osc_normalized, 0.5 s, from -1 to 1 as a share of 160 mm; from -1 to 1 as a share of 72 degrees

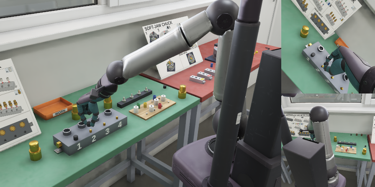R 368 374 81, 0 0 -100, 82 57 0, 4, tips 15 33 124, 16 59 126, 7 44 66, -10 41 58, -22 41 52. Base. Camera -491 683 644, 77 -47 -44, -51 -86 2

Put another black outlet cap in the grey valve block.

[-0.005, -0.006, -0.023, 0.000, 0.000, 0.000, 1.00, 0.000, 0.000, 0.000, 0.000, 0.000, 0.000, 0.000, 0.000, 0.000, 0.000, 0.000, 0.000, 0.000, 0.000, 0.000, 0.000, 0.000, 0.000]
